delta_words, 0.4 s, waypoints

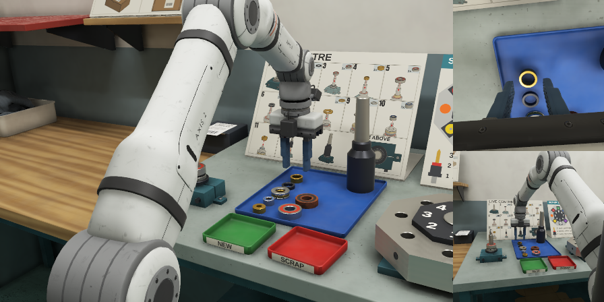R 136 399 1043, 0 100 0, 83 0 -55, 40. Base. Camera 446, -2 32 95, 100 6 0

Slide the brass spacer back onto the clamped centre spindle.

R down 28 away 1 tipaway 0 B500500500
